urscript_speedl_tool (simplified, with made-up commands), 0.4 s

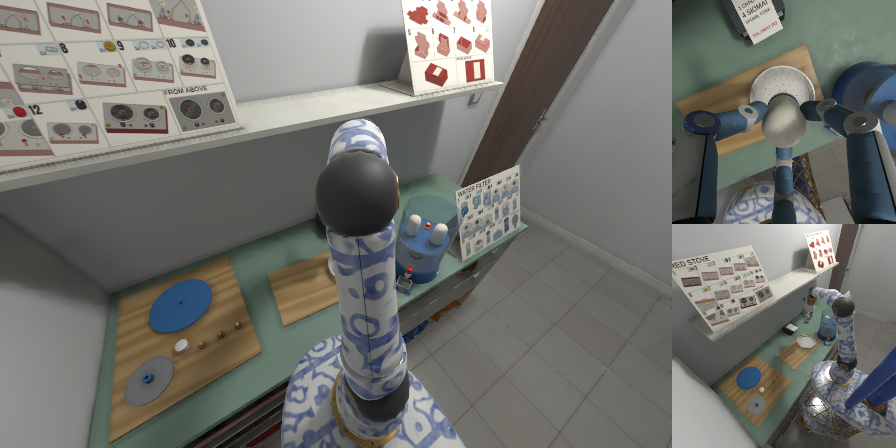R 63 456 583, 0 98 22, 89 10 -44, 36, tips 0 -26 146, 22 13 146, -23 13 146. Base. Camera 1622, 0 69 73, 100 0 0

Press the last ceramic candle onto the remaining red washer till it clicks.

speedl(in_tool([0.125, 0.178, -0.088, -0.09, 0.09, 0.45]), a=5)
rq_move(217)
set_thumb([0.000, 0.000, 0.000])
set_index([0.000, 0.000, 0.000])
set_middle([0.000, 0.000, 0.000])
set_base([0.000, 0.000, 0.000])
